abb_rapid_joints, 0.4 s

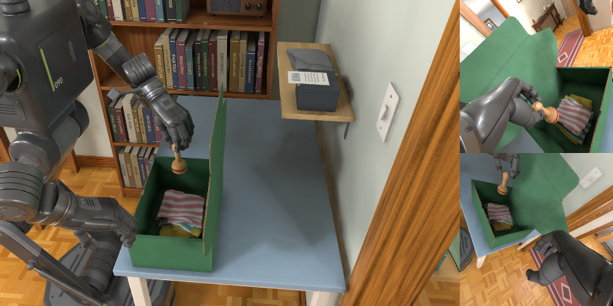R joints 43 106 -58 124 110 -38 -29, 314 -380 1035, 0 0 -100, 77 64 0, 44, tips 15 17 124, 21 76 125, 4 76 125, -13 77 121, -28 79 110. L joints 30 12 -50 130 13 -95 30, 354 -34 1012, 14 -9 -99, -82 54 -17, 17, tips 16 -31 124, 21 -62 125, 4 -65 125, -12 -59 122, -27 -61 109. Torso joints 380. Base. Camera 616 -801 1623, -11 78 -62, 99 15 1
T_ROB_R: MoveAbsJ [43.3,105.6,-57.9,124.1,109.6,-38.3,-28.8], vmax, fine, tool0;
T_ROB_R: g_MoveTo 43.8;
T_ROB_R: Set_thumb [14.9,17.4,124.1];
T_ROB_R: Set_index [21.0,75.9,125.1];
T_ROB_R: Set_middle [3.8,76.4,125.3];
T_ROB_R: Set_ring [-12.8,76.5,121.4];
T_ROB_R: Set_little [-27.9,78.8,109.7];
T_ROB_L: MoveAbsJ [29.9,11.5,-49.9,130.4,12.9,-95.4,29.6], vmax, fine, tool0;
T_ROB_L: g_MoveTo 17.1;
T_ROB_L: Set_thumb [15.5,-31.5,124.1];
T_ROB_L: Set_index [21.2,-62.4,125.1];
T_ROB_L: Set_middle [3.9,-64.8,125.1];
T_ROB_L: Set_ring [-12.3,-58.5,121.9];
T_ROB_L: Set_little [-27.1,-60.6,109.4];
Set_torso [380.3];
Set_base [0.0,0.0,0.0];

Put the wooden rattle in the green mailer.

T_ROB_R: g_MoveTo 43.7;
T_ROB_R: Set_thumb [15.1,17.1,124.1];
T_ROB_R: Set_middle [3.8,75.9,124.6];
T_ROB_R: Set_ring [-12.8,76.7,121.4];
T_ROB_R: Set_little [-27.8,78.9,109.7];
T_ROB_L: MoveAbsJ [35.8,6.0,-60.4,121.4,10.2,-91.7,37.2], vmax, fine, tool0;
T_ROB_L: g_MoveTo 2.4;
T_ROB_L: Set_thumb [15.7,-40.5,121.8];
T_ROB_L: Set_index [20.8,-57.8,123.9];
T_ROB_L: Set_middle [4.2,-60.1,123.4];
T_ROB_L: Set_ring [-12.3,-58.4,121.9];
T_ROB_L: Set_little [-27.0,-60.6,109.4];
Set_base [0.1,-0.1,0.0];
